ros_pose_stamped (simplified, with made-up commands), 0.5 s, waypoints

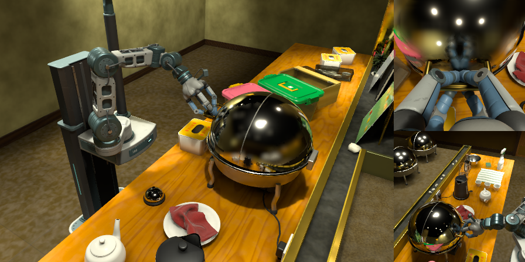R 525 87 262, 74 0 -68, -48 -71 -52, 0, tips 0 -8 158, 9 0 158, 0 9 155, -10 0 157. Camera 1056 -917 886, -43 73 -53, 85 52 1
pose: {position: {x: 0.5247, y: 0.0871, z: 0.2623}, orientation: {x: -0.846, y: 0.351, z: -0.370, w: 0.155}}
gripper: {position: 0.0000}
thumb: {thumb_x: 0.0000, thumb_y: -0.0079, thumb_z: 0.1581}
index: {index_x: 0.0095, index_y: 0.0000, index_z: 0.1583}
middle: {middle_x: 0.0000, middle_y: 0.0095, middle_z: 0.1551}
ring: {ring_x: -0.0100, ring_y: 0.0000, ring_z: 0.1567}

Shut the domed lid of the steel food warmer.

pose: {position: {x: 0.5201, y: 0.0889, z: 0.2461}, orientation: {x: -0.853, y: 0.351, z: -0.357, w: 0.150}}
thumb: {thumb_x: 0.0000, thumb_y: 0.0168, thumb_z: 0.1423}
index: {index_x: -0.0256, index_y: 0.0000, index_z: 0.1314}
middle: {middle_x: 0.0000, middle_y: -0.0176, middle_z: 0.1354}
ring: {ring_x: 0.0206, ring_y: 0.0000, ring_z: 0.1340}
